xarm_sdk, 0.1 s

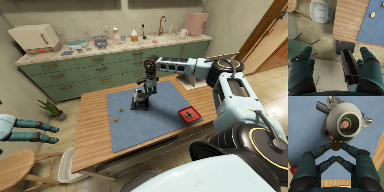R 519 -296 118, 1 0 -100, 99 -12 1, 17, tips 19 -17 130, 19 17 131, -19 6 127, -19 -6 127. L 352 213 296, 0 0 -100, 0 -100 0, 112, tips 19 66 131, 19 -66 131, -19 -66 131, -19 66 131. Base. Head -28 47. Camera 124 -38 585, 60 -33 -73, -47 -88 0
right.set_servo_cartesian([519.3, -296.1, 118.2, 179.7, -0.3, 83.2])
right.set_gripper_position(132)
right.move_thumb(18.6, -16.9, 130.3)
right.move_index(18.6, 16.7, 130.8)
right.move_middle(-18.6, 6.0, 126.7)
right.move_ring(-18.6, -6.0, 126.7)
left.set_servo_cartesian([352.1, 212.8, 295.7, 180.0, 0.1, 0.0])
left.set_gripper_position(850)
left.move_thumb(18.6, 66.1, 131.0)
left.move_index(18.6, -66.1, 131.1)
left.move_middle(-18.6, -66.1, 131.1)
left.move_ring(-18.6, 66.1, 131.0)
base.move(0.0, 0.0, 0.0)
head.move(-28.3, 46.5)

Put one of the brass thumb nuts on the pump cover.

right.set_servo_cartesian([509.8, -293.0, 117.5, 179.8, -0.3, 51.6])
right.set_gripper_position(21)
right.move_thumb(18.7, -5.0, 126.1)
right.move_index(18.6, -3.9, 121.9)
right.move_middle(-18.6, -1.1, 123.4)
right.move_ring(-18.6, 1.1, 123.5)
left.set_servo_cartesian([352.2, 212.9, 295.7, 180.0, 0.1, 0.0])
base.move(0.0, -0.1, 0.0)
head.move(-28.2, 46.5)
